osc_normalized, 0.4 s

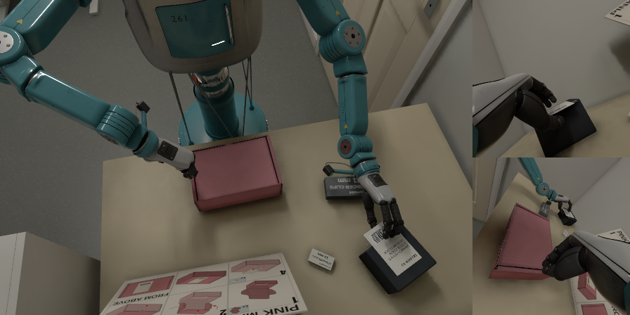R 532 -86 143, -1 1 -100, 47 88 0, 0, tips 15 41 124, 22 51 126, 4 49 125. L 749 363 81, 82 -5 -57, -56 -25 -79, 31, tips 15 -24 125, 21 -70 125, 4 -69 125. Base. Camera 913 48 916, -45 0 -89, 15 99 -8

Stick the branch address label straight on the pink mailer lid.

[0.000, 0.000, 0.000, 0.000, 0.000, 0.000, 1.00, 0.000, 0.000, 0.000, 0.000, 0.000, 0.000, 0.000, 0.000, 0.000, 0.000, 0.000, 0.000, 0.000, 0.000, 0.000, 0.55, 0.006, -0.036, 0.000, 0.000, 0.028, 0.006, 0.001, 0.027, -0.001, 0.000, 0.000, 0.000]
